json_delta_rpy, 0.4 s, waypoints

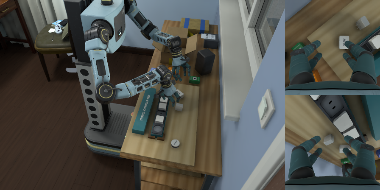R 456 -211 120, 22 19 -96, -77 64 -5, 57, tips 19 -37 131, 19 37 131, -19 37 131, -19 -37 131. L 503 -5 130, 36 -30 -88, -63 -78 0, 58, tips 19 37 131, 19 -37 131, -19 -37 131, -19 37 131. Base. Camera 500 -1156 1045, -16 71 -69, 98 22 0

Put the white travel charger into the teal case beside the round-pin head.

{"right": {"position": {"x": 45.4, "y": -27.5, "z": 8.4}, "rotation": {"roll": -3.2, "pitch": 6.0, "yaw": 29.8}, "grip": 0.52, "thumb": {"thumb_x": 0.0, "thumb_y": -0.2, "thumb_z": 0.0}, "index": {"index_x": 0.0, "index_y": 0.5, "index_z": 0.0}, "middle": {"middle_x": 0.0, "middle_y": 0.3, "middle_z": 0.0}, "ring": {"ring_x": 0.0, "ring_y": -0.4, "ring_z": -0.3}}, "left": {"position": {"x": -0.5, "y": -68.8, "z": -33.2}, "thumb": {"thumb_x": 0.0, "thumb_y": -0.3, "thumb_z": -0.6}, "index": {"index_x": 0.0, "index_y": -0.2, "index_z": -0.5}, "middle": {"middle_x": 0.0, "middle_y": -0.2, "middle_z": -0.5}, "ring": {"ring_x": 0.0, "ring_y": 0.4, "ring_z": -0.2}}, "base": {"forward": 0.0, "left": -0.1, "turn_left": 0.0}}
